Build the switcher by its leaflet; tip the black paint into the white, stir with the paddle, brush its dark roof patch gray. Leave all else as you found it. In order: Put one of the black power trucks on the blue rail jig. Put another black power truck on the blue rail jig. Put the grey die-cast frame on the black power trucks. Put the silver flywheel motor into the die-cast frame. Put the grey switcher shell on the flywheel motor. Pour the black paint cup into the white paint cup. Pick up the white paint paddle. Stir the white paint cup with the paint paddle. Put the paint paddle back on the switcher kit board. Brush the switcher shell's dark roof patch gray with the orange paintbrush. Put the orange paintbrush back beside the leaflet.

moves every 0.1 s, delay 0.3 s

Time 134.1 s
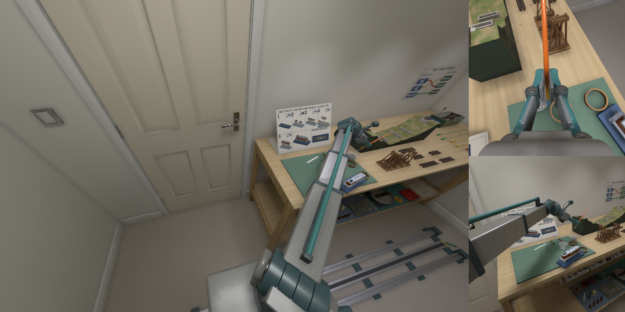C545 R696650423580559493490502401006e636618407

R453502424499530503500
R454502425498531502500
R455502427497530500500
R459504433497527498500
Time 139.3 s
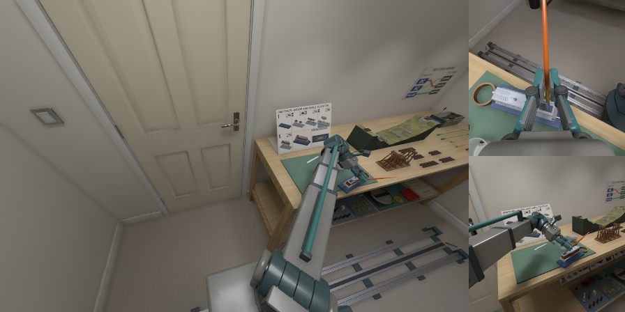C545 R663659371560551439429500430006e615629385

R507501504
R495501497499500499500
R486500492499500499500
R484500491499500499500
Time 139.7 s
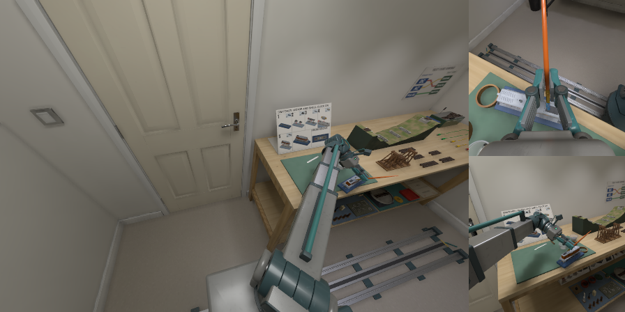C545 R667659373561549438429500430006e619630388

R493500497499500499500
R505500503499500499500
R514500508499500499500
R516501508499500499500
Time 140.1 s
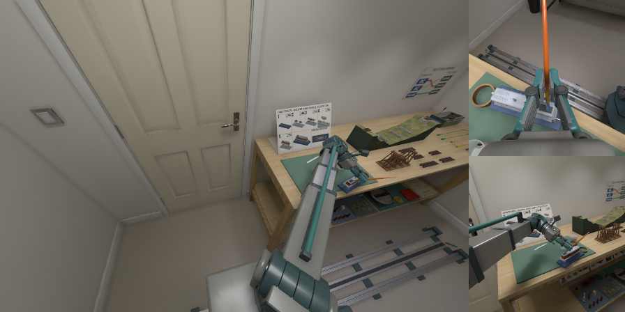C545 R663659371562548437429500430006e615631385

R506501503499500499500
R495501497499500499500
R486500493499500498500
R484500492
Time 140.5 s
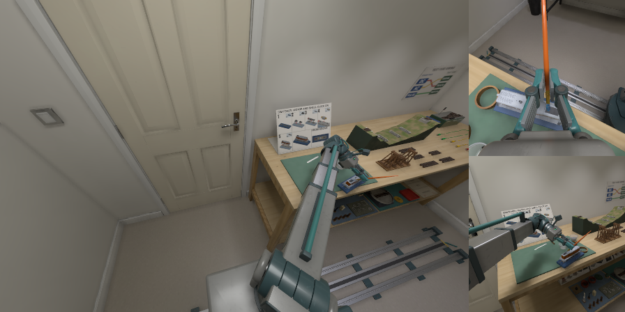C545 R667659373562547437429500430006e618632388

R493500497499500499500
R505500502498500499500
R514500507
R516500508
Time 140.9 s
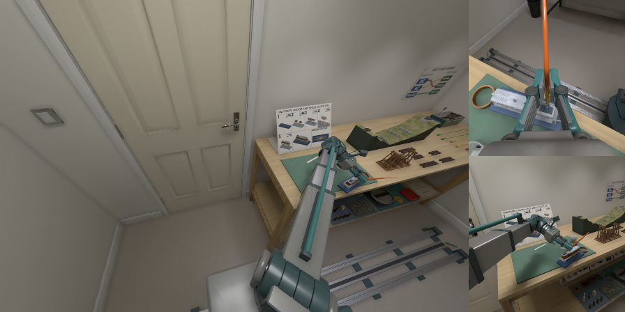C545 R663659371563545436429501430006e614633386

R507500504499500499500
R495500498
R486500493499500499500
R484500492499500499500
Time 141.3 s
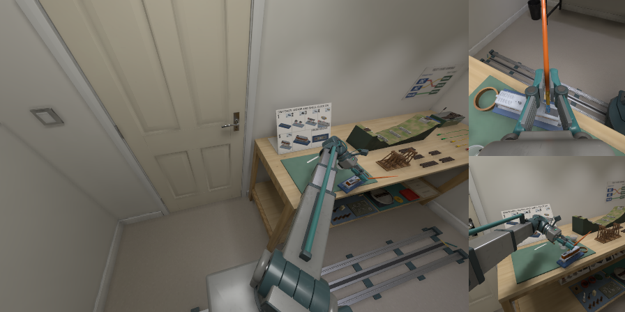C545 R667659373563543436428500430006e618633389

R494500496499500499500
R504500502499500499500
R508500504
hold
